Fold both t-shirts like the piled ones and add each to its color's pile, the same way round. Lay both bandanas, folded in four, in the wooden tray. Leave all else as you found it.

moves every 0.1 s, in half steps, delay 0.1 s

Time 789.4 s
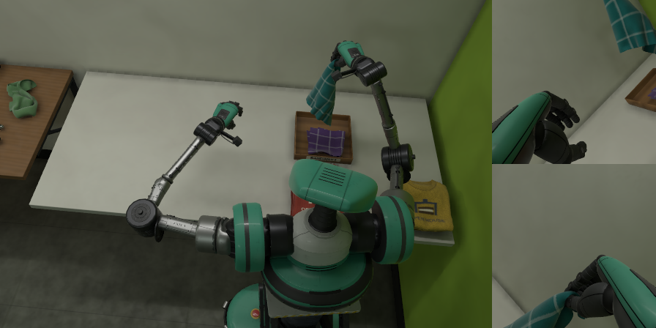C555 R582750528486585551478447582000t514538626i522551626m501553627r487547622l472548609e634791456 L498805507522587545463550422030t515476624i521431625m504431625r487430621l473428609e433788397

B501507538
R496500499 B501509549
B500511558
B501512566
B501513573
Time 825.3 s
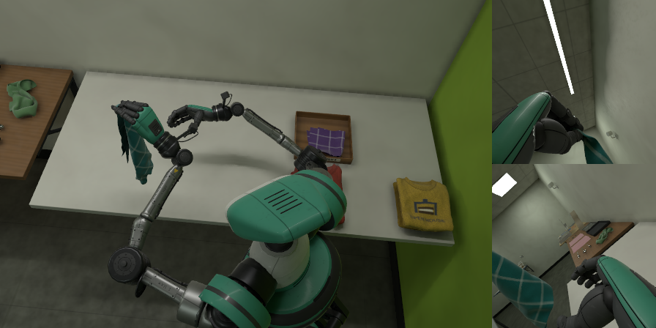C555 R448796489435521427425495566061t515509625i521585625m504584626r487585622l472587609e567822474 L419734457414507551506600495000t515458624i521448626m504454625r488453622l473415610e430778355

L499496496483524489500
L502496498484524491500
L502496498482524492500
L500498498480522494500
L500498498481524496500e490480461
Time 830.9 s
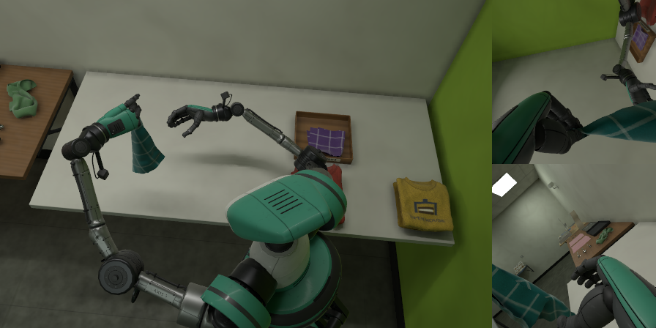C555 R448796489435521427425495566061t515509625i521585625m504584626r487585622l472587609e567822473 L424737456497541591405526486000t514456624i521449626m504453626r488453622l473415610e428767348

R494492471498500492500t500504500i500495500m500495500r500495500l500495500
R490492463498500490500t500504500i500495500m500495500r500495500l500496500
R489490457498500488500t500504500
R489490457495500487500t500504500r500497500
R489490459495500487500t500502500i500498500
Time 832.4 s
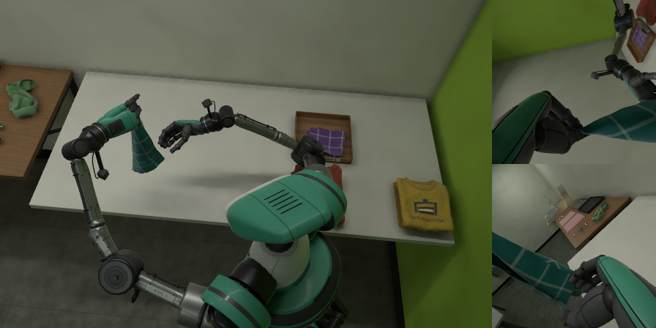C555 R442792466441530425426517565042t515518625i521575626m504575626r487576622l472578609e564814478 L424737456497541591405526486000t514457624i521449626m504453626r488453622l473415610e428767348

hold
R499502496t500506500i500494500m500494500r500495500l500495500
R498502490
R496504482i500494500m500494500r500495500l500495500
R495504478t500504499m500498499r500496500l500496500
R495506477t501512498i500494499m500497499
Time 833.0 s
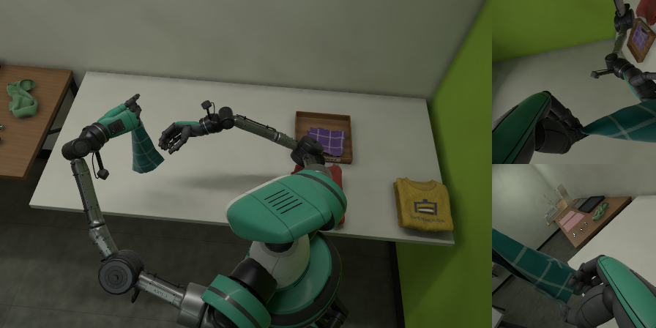C555 R442792464441530425426517565031t515524625i521570626m504569626r487571622l472573609e564814478 L424737456497541591405526486000t514457624i521449626m504453626r488453622l473415610e428767348

R493506477t500502500i500498500m500499500
R492508479t499498501i500501500
R490508480t499495501
R488508480
R486506481e488500500
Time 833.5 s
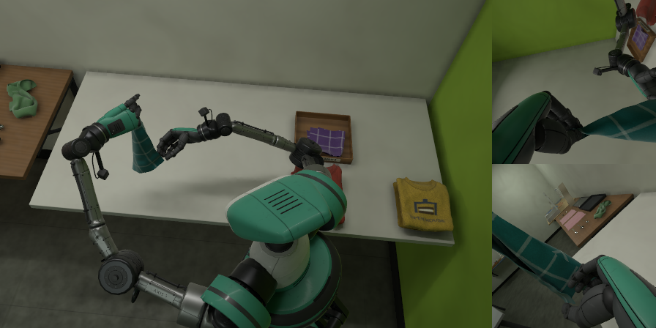C555 R440794458441530425426517565026t515527625i521568625m504568625r488568622l472571609e562816478 L424737456497541591405526486000t514457624i521449626m504453626r488453622l473415610e428767348

R486506482
R487504486
R490504490
R494502493
R497500496
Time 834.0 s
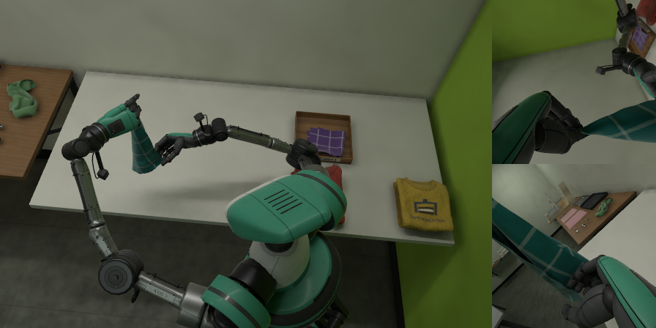C555 R437796454441530425426517565027t515526625i521568625m504568625r488568622l472571609e559816477 L424737456497541591405526486000t514457624i521449626m504453626r488453622l473415610e428767348

hold
hold
hold
hold
hold
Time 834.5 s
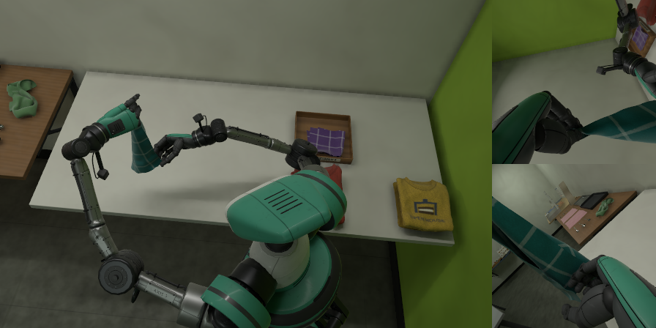C555 R436796454441530425426517565027t515526625i521568625m504568625r488568622l472571609e559816477 L424737456497541591405526486000t514457624i521449626m504453626r488453622l473415610e428767348

hold
hold
hold
hold
hold
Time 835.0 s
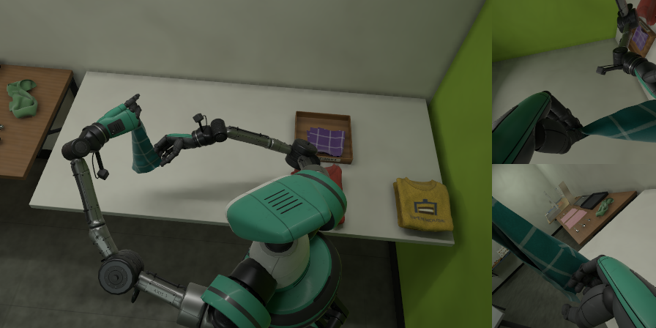C555 R436796454441530425426517565027t515526625i521568625m504568625r488568622l472571609e559816477 L424737456497541591405526486000t514457624i521449626m504453626r488453622l473415610e428767348

hold
hold
hold
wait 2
Rt500501500i500499500m500499500r500499500l500499500
Rt500506500i500495500m500495500r500495500l500495500
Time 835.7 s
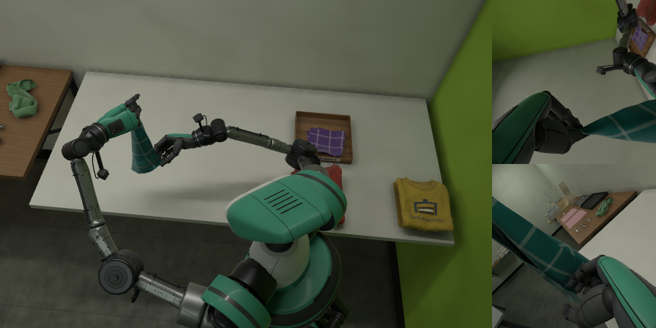C555 R436796454441530425426517565027t515526625i521568625m504568625r488568622l472571609e559816477 L424737456497541591405526486000t514457624i521449626m504453626r488453622l473415610e428767348

Rr500495500l500495500
Rt500505500i500495500m500495500r500495500l500494500
Rt500505500i500495500m500495500r500495500l500494500
Rt500505500i500495500m500495500r500495500l500494500
Rt500505500i500494500m500495500r500494500l501494500
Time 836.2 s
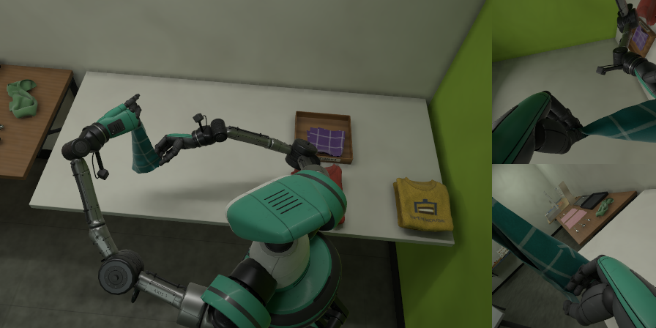C555 R436796454441530425426517565014t515533625i521562626m504561625r488562622l472563609e559816477 L424737456497541591405526486000t514457624i521449626m504453626r488453622l473415610e428767348

Rt500505500i500494500m500495500r500494500l501494500
Rt500505500i500494500m500495500r500494500l500494500
Rt500505500i500494500m500495500r500494500l500494500
Rt500506500i500494499m500494500r500494500l500494500
Rt500507499i500493498m500494499r500495500l500495500
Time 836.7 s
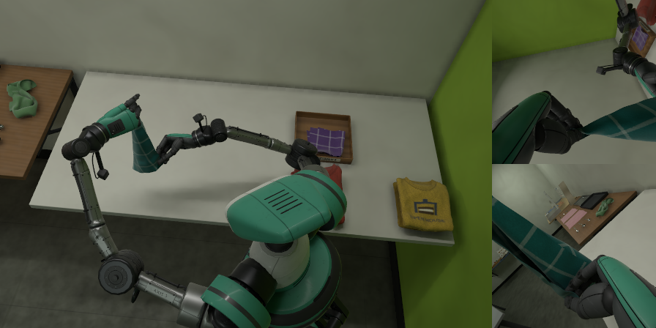C555 R436796454441530425426517565000t515539625i521554626m504554626r487552622l472554610e559816477 L424737456497541591405526486000t514457624i521449626m504453626r488453622l473415610e428767348

Rt500505498i500495498m500498498
Rt502522492i498487495m500493496
Rt504536483i497479491m501489494
Rt506544475i497474488m501486493
Rt505542475i497473487
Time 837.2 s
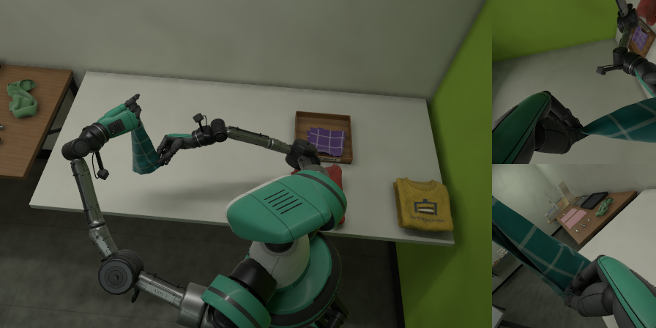C555 R436796454441530425426517565000t516541625i521554627m504551626r487547622l472549610e559816477 L424737456497541591405526486000t514457624i521449626m504453626r488453622l473415610e428767348

R500500498i497472487
Rt507536479
R500500498t507535479
R498500498
R497500496500500498500
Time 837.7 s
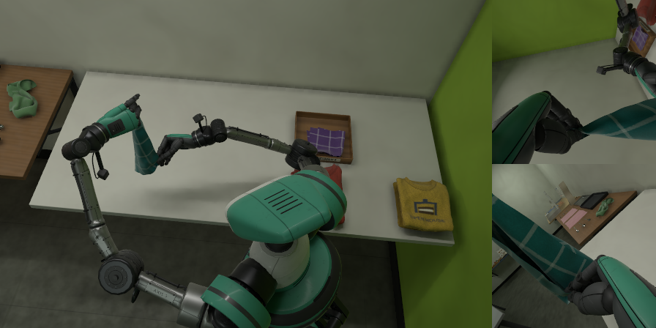C555 R436796454441530425426517565000t513548623i522553627m502549625r487547622l472549610e559817477 L424737456497541591405526486000t514457624i521449626m504453626r488453622l473415610e428767348

hold
R500500498
R500502498
hold
R500500498
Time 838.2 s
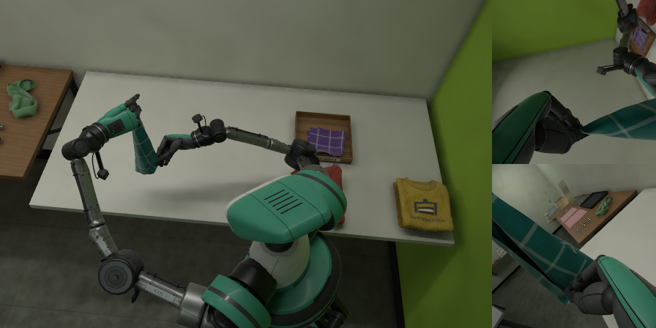C555 R436796453441530425426517565000t513549623i522553626m502549625r487547622l472549610e558817477 L424737456497541591405526486000t514457624i521449626m504453626r488453622l473415610e428767348

hold
hold
hold
hold
hold
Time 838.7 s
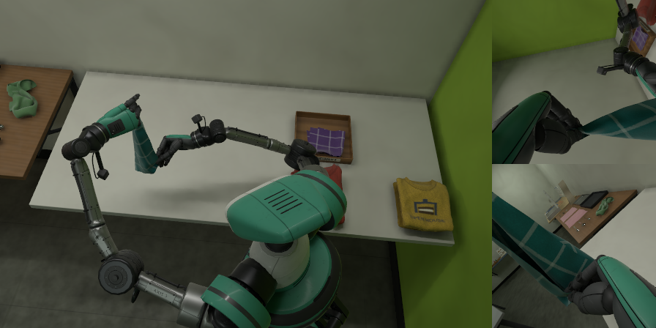C555 R435796453441530425426518565000t513549623i522553626m502549625r487547622l472549610e558817477 L424737456497541591405526486000t514457624i521449626m504453626r488453622l473415610e428767348

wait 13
R501498504502498502500 L502498500499496496500
R502498508504498501500 L504500497498490492500
R503498514506498501500 L504502497499484486500
R504498518508498500500 L504502497500480482500
R504498520511496502500 L505502497500478482500
R504498520513496501500 L505504497500478480500
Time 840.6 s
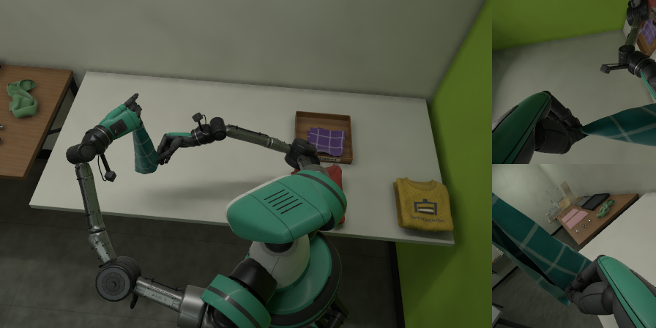C555 R436796456442533425425514565000t513549623i522553626m502549625r487547622l472549610e558816478 L424738456492542590409534476000t514456624i521449626m504453626r488453622l473415610e426770343

R505496522513496501500 L505504497500476480500
R505496522512494500500 L505504497502476479500
R506496521512494500500 L507504496502476481500e494492462
R506496521513496501500 L508506498502478481500e497486458
R506496521513496501500 L508504498502478481500e500478459
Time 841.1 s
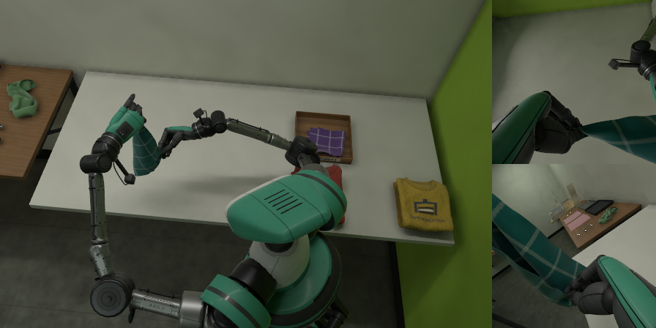C555 R437796461445541427422507562000t513549623i522553626m502549625r487547622l472549610e558814479 L425739455481544588423549458000t515456623i521448626m504453626r488453622l473415610e424771334

R505498522513494501500 L508506498502476481500e502474461
R505498523515494501500 L509506496503476483500
R505496523515494501500 L509506496503476483500
R506496521515496501500 L509508496503476485500i497526487
R506496519513496501500 L510506498503478487500
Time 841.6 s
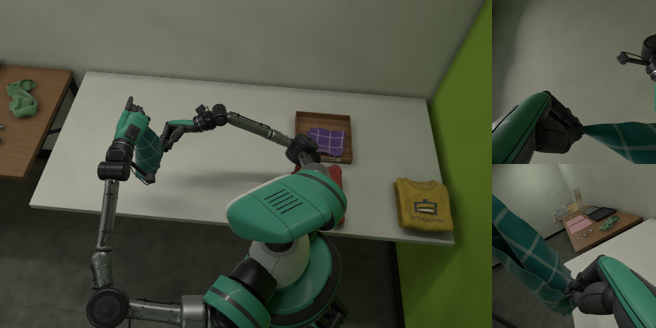C555 R438796467448549430419499559000t513549623i522553626m502550625r487547622l472549610e559812479 L426741455470547583442561445000t515455623i521447626m504453626r488453622l473415610e425763324

R506496521512496500500 L512510498501480487500t505465479e518452480
R505496523515494501500 L512510498499480486500e505488495
R505494525516494501500 L510510498499476486500e493516508
R506494527518494500500 L507508496499472486500e489528515
R508494529519494502500 L509510496497472486500e492520520
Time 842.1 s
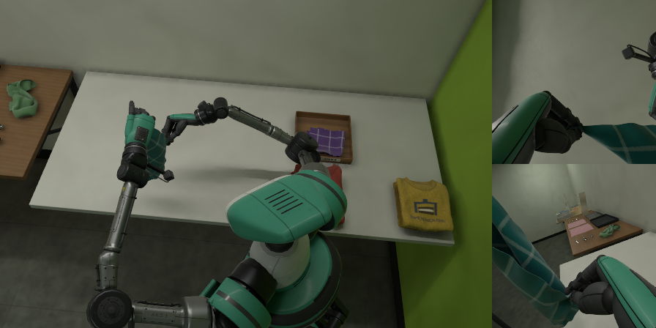C555 R440795473451557434417491555000t513550622i522553626m501550625r487547622l472549610e558810480 L428744454460550577461566436000t516455623i522447626m504454626r488453622l473415610e428754320

R509492531521494502500 L513512495497472486500
R511490532521492502500 L516514497499474486500
R511490532523492501500 L514518497501474484500
R511486532523492501500 L514518497500474482500
R510486531523492501500 L515518495500474482500
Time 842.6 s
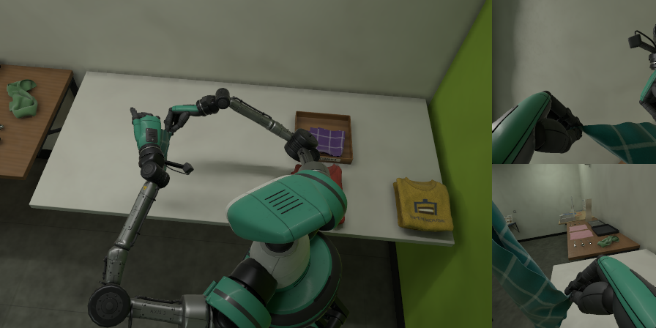C555 R442794482454567442414481547000t513550622i522553626m501550626r487547622l472549610e557807481 L431748452450557565486569429000t516454623i522447627m504454625r488453622l473415610e426758325

R510486531523492503500 L517520494501474484500
R510484531523494503500 L517520494503476483500
R510484531523494503500 L518520496505476483500
R510484529521494504500 L515522495505474483500t504466479e506492529
R510484527521494504500 L516524497505474483500e509488533
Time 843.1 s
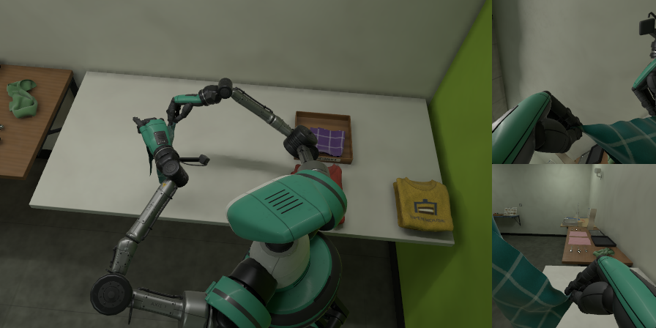C555 R445790490456577454412471536000t513550622i522553626m501551626r487547622l472549610e556804482 L435753451446564555513571431000t516454623i522446627m504454625r488453622l473415610e427758332

R511484524522496506500 L516522497505474485500
R511482522522496506500 L516520497505474487500
R510484520520498506500 L515520495505474487500
R510482518520498506500 L514520497507474486500
R510482518517498505500 L514520497507474486500
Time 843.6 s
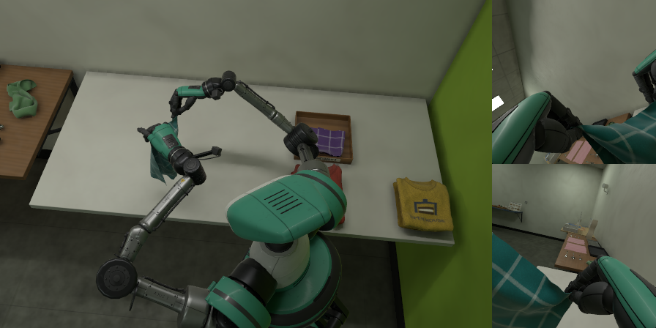C555 R447787497454582467412461527000t512550622i522553626m501551626r487547622l472549610e557802483 L438759449444569546537571440000t517454623i522446627m504455625r488453622l473415610e429756341

R508482517517498505500 L514522497505474487500e518484537
R508482517518498507500 L512522498505472487500e520482537
R509480514518498507500 L512518498507472486500
R509480514516500507500 L514520497507474484500
R507478515516500507500 L512518498507474484500
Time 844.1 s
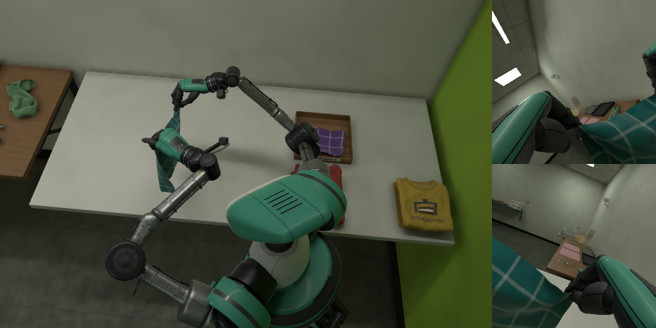C555 R449782502450584479413454518000t512550622i522553626m501551626r487547622l472549610e558801484 L441765448442573537558568456000t517454623i522446627m505457624r488453622l473415610e433754350

R507480513516500507500m504487493e511490502 L512520498507474486500
R508480511514500507500 L512520498507474486500e523488534
R508480509514500507500 L512520498509474486500e524480526
R508480509513502505500 L512518498510476488500e525478523
R506482507511502504500 L508518498508478488500m500505497e523482520
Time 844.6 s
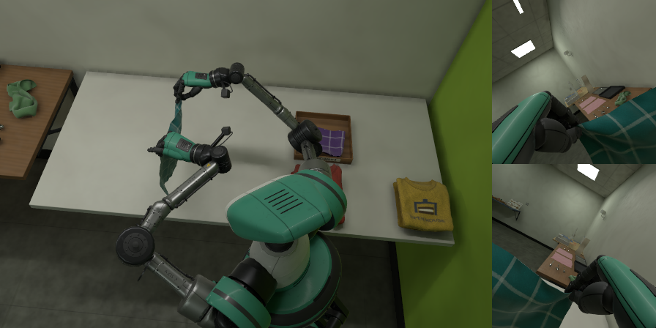C555 R451777506445583489416446511000t512551622i522553626m501551626r487547622l472549610e560799484 L445770447445578530574562476000t517453623i522445627m505459622r488453622l473415610e438753359

R503482505509500504500 L508512498506480491500e524478519
R503488504507500505500 L505510497507484492500e519482512
R504490501505500503500 L505504497505490495500m500505496e512488508
R502496500
R500496500502500502500
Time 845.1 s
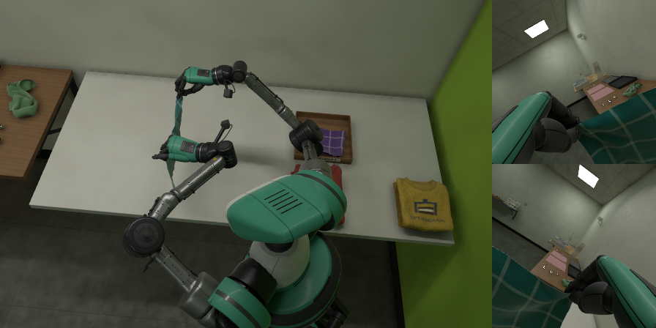C555 R452774507443582496418443508000t512551622i522553626m501552626r487547622l472549610e561798484 L446773447446580526581558492000t518453623i522445627m505459623r488453622l473415610e443749363

L500502500
hold
hold
hold
hold
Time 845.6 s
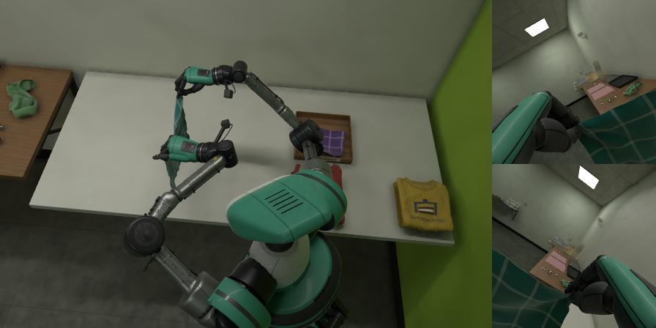C555 R452773507442581497419442507000t512551622i522553626m501552626r487547622l472549610e561798484 L446773447446580526582557492000t517452622i522445627m505459622r488453622l473415610e443749363

hold
hold
hold
hold
hold
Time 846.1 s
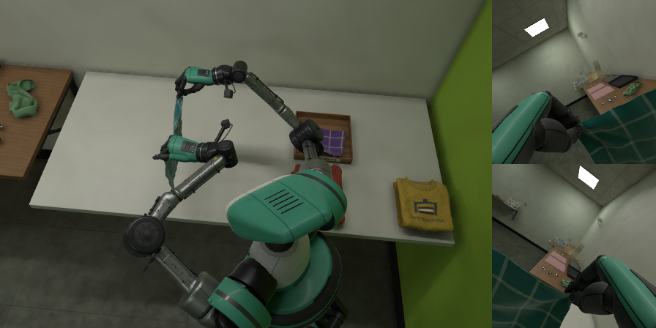C555 R452773507442581497419442507000t512551622i522553626m501552626r487547622l472549610e561798484 L446773447446580526582557492000t517452622i522445627m505459622r488453622l473415610e443749363

hold
hold
hold
hold
hold
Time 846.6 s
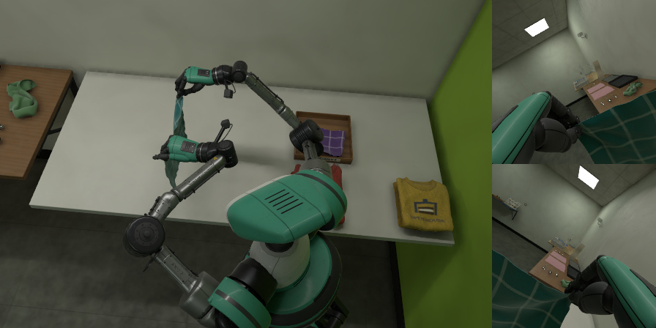C555 R452773507442581497419442507000t512551622i522553626m501552626r487547622l472549610e561798484 L446773447446580526582557492000t517452622i522444627m505460621r488453622l473415610e443749363

hold
hold
hold
hold
hold
